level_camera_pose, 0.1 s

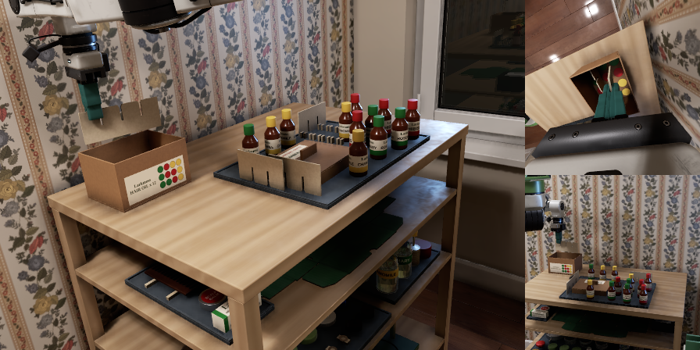R -361 228 950, 0 100 -1, -61 0 79, 2. Base. Camera 412, -3 38 92, 100 8 0
R410557487500600499439500579002 B500500500

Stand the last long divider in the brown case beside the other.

R410558487500600499439500579000
